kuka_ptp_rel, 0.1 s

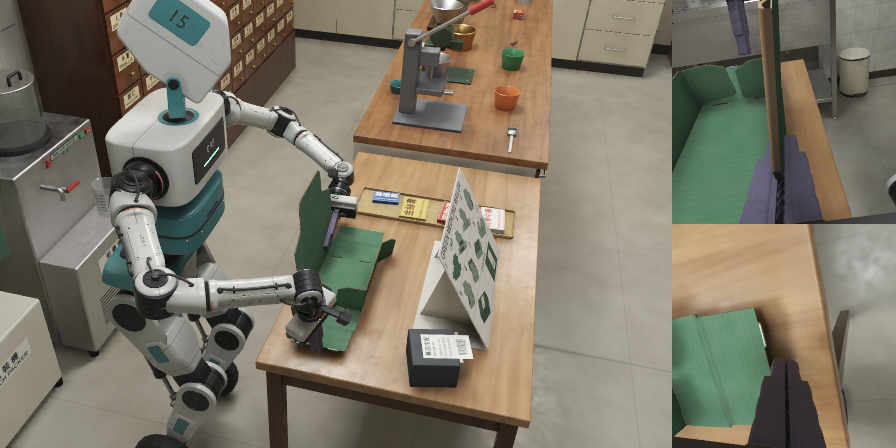R joints 75 58 -79 84 99 -79 -134, 504 -297 858, 0 31 -95, -37 -88 -29, 1. L joints 37 54 -58 95 133 -53 -89, 426 85 863, 0 -94 -35, -100 0 -1, 3. Torso joints 343. Base. Camera 795 -1432 2033, -18 80 -58, 97 23 2

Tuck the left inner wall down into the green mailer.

R: PTP_REL {A1 -2.16, A2 -0.24, A3 0.11, A4 -1.07, A5 -0.03, A6 1.93, A7 -8.23}
R: GRIP(0.4)
L: PTP_REL {A1 -0.04, A2 0.04, A3 0.00, A4 0.09, A5 -0.02, A6 0.06, A7 -0.01}
L: GRIP(0.0)
